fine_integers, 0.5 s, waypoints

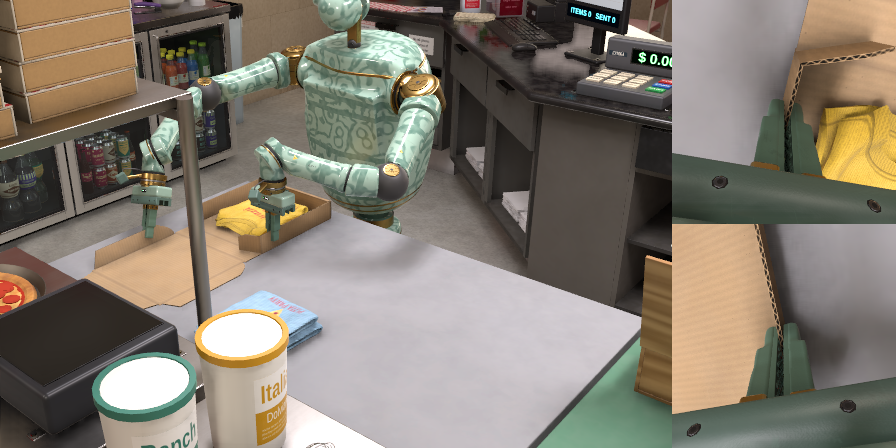R 722 -126 882, 40 24 -89, 7 -97 -23, 3. L 516 124 887, 6 1 -100, 8 -100 0, 3. Base. Camera 1730 1556 1810, -64 -64 -43, -70 71 -1
72156,-12616,88210,-28343,-319,-6011,257,51643,12425,88708,-31311,-1195,-997,274,0,0,0

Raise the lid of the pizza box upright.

71869,-12747,89330,-28001,-535,-7509,451,51638,12438,88730,-31286,-1173,-998,480,2,-20,-2
